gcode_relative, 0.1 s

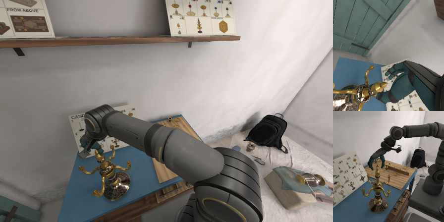R 363 294 325, 0 0 -100, 69 73 0, 44, tips 12 11 104, 21 67 105, 5 68 105. Base. Camera 21 128 707, 76 -29 -59, -36 -93 0

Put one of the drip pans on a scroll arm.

G91 G1 X0.1 Y-0.2 Z0.5 A0.0 B0.0 C0.0 S44.1
